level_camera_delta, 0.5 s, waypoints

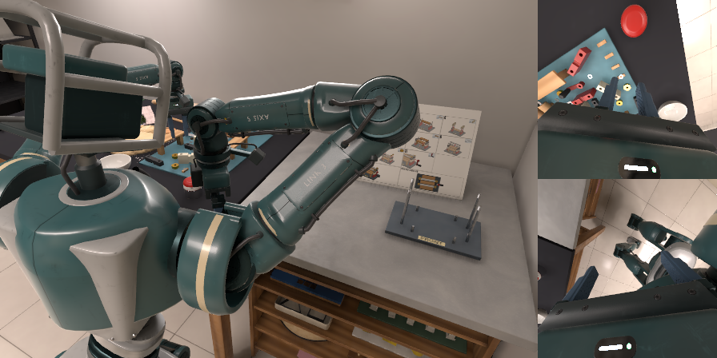R -105 439 580, 0 100 0, 23 -1 -97, 110. L -302 480 1076, 0 100 0, -92 0 -38, 32. Base. Camera 1573, 0 52 85, 100 0 0

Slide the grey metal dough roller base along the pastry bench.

R503500500 L503500500500500501500 B522438383
